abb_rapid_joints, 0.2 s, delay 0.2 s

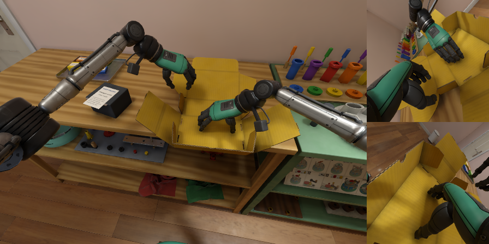R joints 67 34 -73 85 92 -57 -54, 511 -29 875, 13 2 -99, -2 100 2, 95, tips 13 -10 123, 21 102 125, 4 99 125, -12 101 121, -28 100 104. L joints 65 33 -47 75 89 -72 -65, 600 118 984, 26 -8 -96, -5 99 -10, 40, tips 15 -19 124, 21 -74 125, 4 -74 125, -12 -75 121, -28 -77 110. Torso joints 282. Base. Head 10 43. Camera 113 15 1336, 66 13 -74, 17 -98 -1
T_ROB_R: MoveAbsJ [66.7,34.1,-73.2,84.9,91.7,-57.0,-53.7], vmax, fine, tool0;
T_ROB_R: g_MoveTo 95.4;
T_ROB_R: Set_thumb [13.2,-9.9,123.1];
T_ROB_R: Set_index [20.9,101.6,125.1];
T_ROB_R: Set_middle [3.7,99.4,124.5];
T_ROB_R: Set_ring [-12.1,100.9,121.2];
T_ROB_R: Set_little [-27.6,100.4,104.4];
T_ROB_L: MoveAbsJ [64.8,33.2,-47.0,74.5,88.5,-71.9,-64.9], vmax, fine, tool0;
T_ROB_L: g_MoveTo 40.5;
T_ROB_L: Set_thumb [14.9,-18.9,124.4];
T_ROB_L: Set_index [20.7,-74.3,125.4];
T_ROB_L: Set_middle [3.7,-74.4,125.0];
T_ROB_L: Set_ring [-12.4,-75.2,121.4];
T_ROB_L: Set_little [-27.7,-77.3,109.7];
Set_torso [282.1];
Set_base [0.0,0.0,0.0];
Set_head [10.1,43.0];

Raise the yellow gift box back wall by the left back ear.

T_ROB_R: MoveAbsJ [65.7,33.2,-74.1,82.7,91.2,-56.6,-54.9], vmax, fine, tool0;
T_ROB_R: g_MoveTo 80.3;
T_ROB_R: Set_thumb [15.3,-5.3,124.4];
T_ROB_R: Set_index [21.2,98.6,125.9];
T_ROB_R: Set_middle [3.9,99.7,125.3];
T_ROB_R: Set_ring [-12.1,101.1,121.1];
T_ROB_R: Set_little [-27.5,100.5,104.7];
T_ROB_L: MoveAbsJ [64.6,31.9,-47.6,71.9,87.9,-71.1,-66.7], vmax, fine, tool0;
T_ROB_L: Set_thumb [15.3,-18.4,124.4];
T_ROB_L: Set_index [21.1,-73.6,126.0];
T_ROB_L: Set_ring [-12.5,-74.9,121.4];
T_ROB_L: Set_little [-28.2,-76.6,109.6];
Set_torso [281.2];
Set_head [10.1,42.9];
